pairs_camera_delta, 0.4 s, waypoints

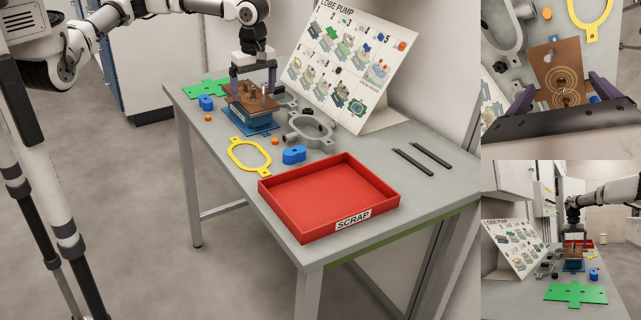R 38 -191 1173, 3 81 58, -90 27 -33, 103. Camera 633, -3 -81 -58

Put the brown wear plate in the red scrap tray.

position x=+0 y=+11 z=+8 rotation rx=-0.1 ry=-0.1 rz=+0.0
